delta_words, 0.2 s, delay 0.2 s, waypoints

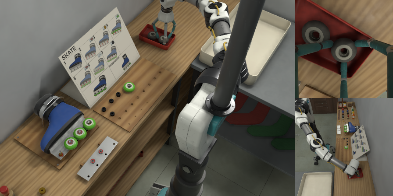R 148 1462 1515, 0 100 -1, 88 0 -47, 53, tips 0 -33 199, 28 16 199, -29 16 199. Base. Camera 1487, 3 80 60, 100 -4 0

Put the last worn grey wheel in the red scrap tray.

R down 3 tipaway 1 open 1t500499500i501500500m499501500 B500500500
